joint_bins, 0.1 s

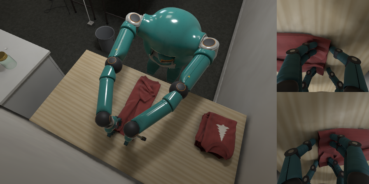R joints 118 23 -70 24 92 -95 -153, 671 -72 20, -12 7 -99, -99 0 12, 36, tips 0 -28 145, 12 26 146, -12 25 147. L joints 120 20 -73 25 -87 90 29, 674 25 19, -5 -8 -100, 100 -2 -5, 33, tips 0 27 145, 12 -22 146, -12 -24 147. Torso joints 337. Base. Camera 823 135 950, -41 -18 -90, -43 90 1

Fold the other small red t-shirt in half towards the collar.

129 124 128 119 128 126 124 68 128 129 128 128 128 128 128 128 128 128 127 129 125 129 131 126 71 128 128 128 128 127 128 128 128 128 128 128 128 128
